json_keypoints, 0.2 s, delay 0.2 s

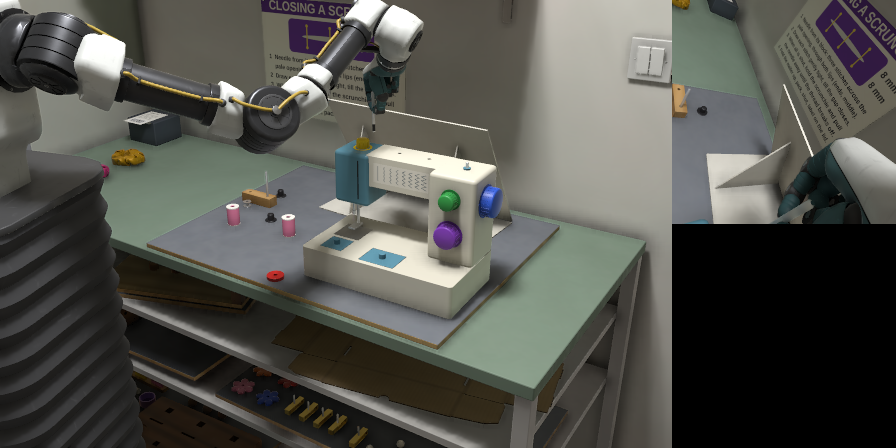R 535 -513 1106, 7 4 -100, 83 55 8, 0, tips 17 36 106, 19 53 108, 7 44 68, -10 41 61, -21 40 55. Base. Camera -921 -988 1570, 84 33 -42, 35 -94 -2
{"arm": {"points": [526.4, -518.2, 1225.7, 526.6, -518.7, 1105.3, 543.3, -507.7, 1107.0], "thumb": [17.4, 35.6, 106.0], "index": [19.0, 52.7, 108.0], "middle": [6.5, 43.7, 68.0], "ring": [-9.8, 41.2, 61.0], "little": [-21.5, 40.5, 55.0]}, "base": [0.0, 0.0, 0.000]}

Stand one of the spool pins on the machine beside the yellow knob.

{"arm": {"points": [465.0, -591.6, 1236.4, 461.8, -589.3, 1116.0, 478.8, -578.6, 1117.4], "thumb": [18.2, 36.8, 105.2], "index": [19.5, 50.7, 106.7], "middle": [6.5, 43.8, 68.0], "ring": [-9.9, 40.8, 61.7], "little": [-21.2, 40.6, 55.0]}, "base": [-0.1, -0.1, 0.000]}
